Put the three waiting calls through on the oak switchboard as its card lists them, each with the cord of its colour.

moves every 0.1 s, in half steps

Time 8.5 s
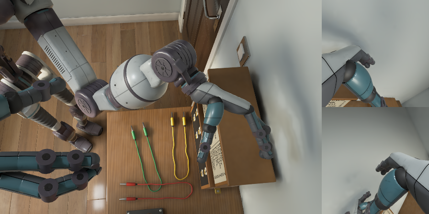C568 R471580274585534541549483414119t521486652i530630654m506630655e360645209 L545632275509529405400501491119t521514652i530370654m506370654e443708340

B503463531
B504464531
B504464530
B503465530
B503466529
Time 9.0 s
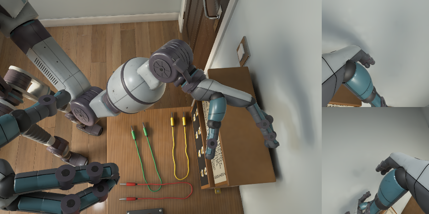C568 R475580269579534551558483420119t521486652i530630654m506630655e373645193 L549632280520529406402501480119t521514652i530370654m506370654e440708332

B503467528
B503468527
B502469526
B502470525
B503471525
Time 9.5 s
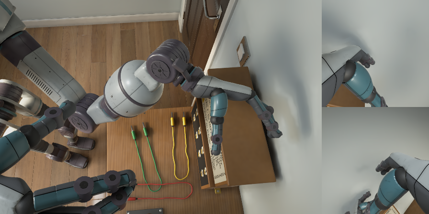C568 R479580266574534558566483427119t521486652i530630654m506630655e386645179 L551632284529529409405501470119t521514652i530370654m506370654e438708325

B503472524
B502473523
B502474522
B502475521
B502476520
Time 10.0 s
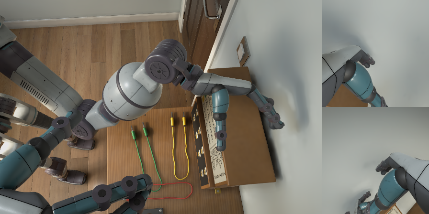C568 R483580264569534564572483432119t521486652i530630654m506630655e398645169 L554632287536529412407501462119t521514652i530370654m506370654e438708319

B502478518
B502479517
B501480517
B501482516
B501483514
